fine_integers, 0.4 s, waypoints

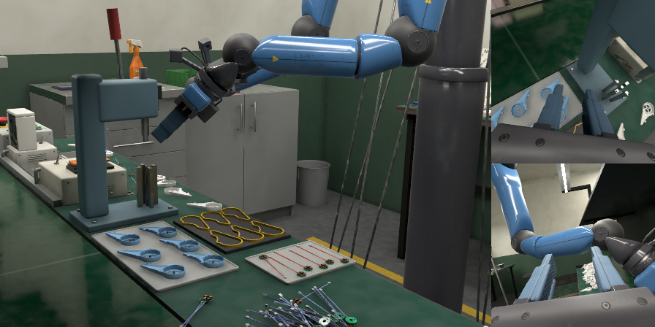R 394 -10 345, -25 91 34, 97 26 0, 52. L 582 59 216, 65 -29 -70, -40 -92 0, 30. Base. Camera 740 1179 426, -27 -93 -24, -96 28 1
39416,-1003,34456,-7876,-10375,-11333,5241,58218,5864,21602,27040,-5684,11262,3013,0,0,0

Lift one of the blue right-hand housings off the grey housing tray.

39600,-897,24402,-7894,-10371,-11322,5241,58355,5998,11464,27035,-5672,11243,3013,33,26,6
